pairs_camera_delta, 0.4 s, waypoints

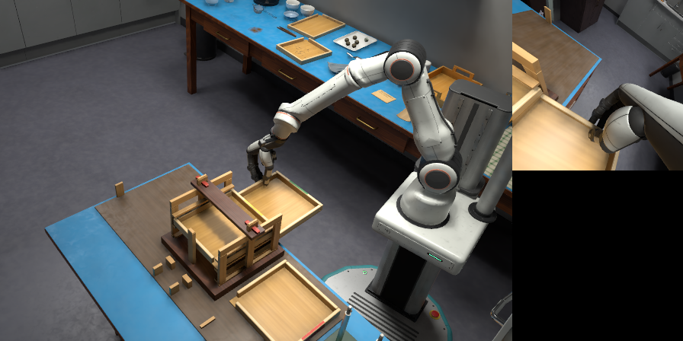R 24 33 1773, 8 90 42, -66 -26 70, 6, tips 22 52 176, 34 79 177, 8 80 177, -14 58 83, -29 54 77. Base. Camera 1255, 7 -76 -65

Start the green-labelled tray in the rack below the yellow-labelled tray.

position x=-38 y=+26 z=-32 rotation rx=-0.9 ry=+1.0 rz=+1.7 grip=-6 thumb thumb_x=+4 thumb_y=+34 thumb_z=-15 index index_x=-4 index_y=-17 index_z=-7 middle middle_x=-1 middle_y=-16 middle_z=-8 ring ring_x=+0 ring_y=+0 ring_z=+0 little little_x=+1 little_y=+0 little_z=+0 | base forward=+0 left=+0 turn_left=+0.0
